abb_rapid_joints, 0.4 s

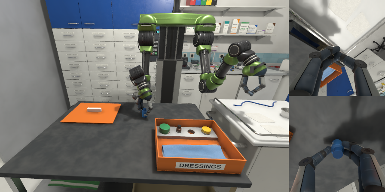R joints 7 8 120 31 -99 140, 512 -221 921, 0 0 -100, -71 -71 0, 25, tips 0 -21 145, 12 20 147, -12 20 147. L joints 5 26 124 -23 -101 -157, 587 311 1083, 22 4 -98, 75 64 19, 0, tips 0 0 140, 12 0 144, -12 4 142. Torso joints 592. Base. Camera 1203 -208 1318, -92 -2 -39, -3 100 1
T_ROB_R: MoveAbsJ [7.4,7.7,119.8,30.9,-99.0,140.2], vmax, fine, tool0;
T_ROB_R: g_MoveTo 24.6;
T_ROB_R: Set_thumb [0.0,-21.4,145.0];
T_ROB_R: Set_index [11.5,20.3,146.6];
T_ROB_R: Set_middle [-11.5,20.3,146.8];
T_ROB_L: MoveAbsJ [5.2,25.8,123.6,-22.6,-100.8,-157.1], vmax, fine, tool0;
T_ROB_L: g_MoveTo 0.0;
T_ROB_L: Set_thumb [0.0,0.1,139.9];
T_ROB_L: Set_index [11.5,-0.1,144.0];
T_ROB_L: Set_middle [-11.5,4.2,142.5];
Set_torso [592.0];
Set_base [0.0,0.0,0.0];

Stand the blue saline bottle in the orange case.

T_ROB_R: MoveAbsJ [7.1,13.0,123.3,32.1,-106.7,144.9], vmax, fine, tool0;
T_ROB_R: g_MoveTo 9.8;
T_ROB_R: Set_thumb [0.0,-13.0,142.4];
T_ROB_R: Set_index [11.5,14.2,144.8];
T_ROB_R: Set_middle [-11.5,13.0,144.7];
T_ROB_L: Set_thumb [0.0,7.4,142.6];
T_ROB_L: Set_index [11.5,-8.1,147.3];
T_ROB_L: Set_middle [-11.5,-6.3,146.9];
